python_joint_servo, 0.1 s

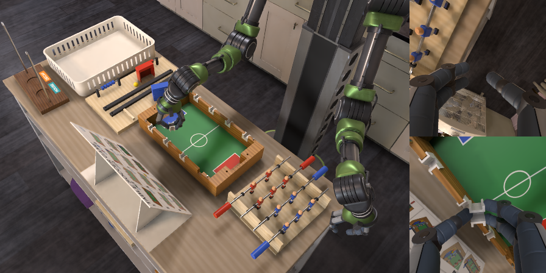R joints -9 22 84 -23 -75 -143, 650 -175 1005, -3 1 -100, -88 48 3, 13, tips 0 -16 144, 12 15 146, -12 15 147. L joints 28 28 78 -36 -103 -104, 537 524 1021, -1 -10 -100, -41 91 -9, 23, tips 0 21 145, 12 -20 147, -12 -20 147. Torso joints 763. Base. Camera 1171 553 2056, -43 -45 -78, -73 68 1
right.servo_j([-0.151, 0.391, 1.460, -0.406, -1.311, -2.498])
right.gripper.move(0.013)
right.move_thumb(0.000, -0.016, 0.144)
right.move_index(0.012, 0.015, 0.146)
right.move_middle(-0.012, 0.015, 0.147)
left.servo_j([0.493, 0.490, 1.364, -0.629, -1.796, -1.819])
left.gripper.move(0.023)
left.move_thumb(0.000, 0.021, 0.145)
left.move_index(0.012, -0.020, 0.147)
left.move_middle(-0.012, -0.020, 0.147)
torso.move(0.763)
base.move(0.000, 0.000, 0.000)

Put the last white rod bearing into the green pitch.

right.servo_j([-0.268, 0.444, 1.378, -0.352, -1.247, -2.568])
right.gripper.move(0.001)
right.move_thumb(0.000, -0.002, 0.138)
right.move_index(0.012, 0.004, 0.142)
right.move_middle(-0.012, 0.001, 0.141)
left.gripper.move(0.024)
left.move_thumb(0.000, 0.021, 0.146)
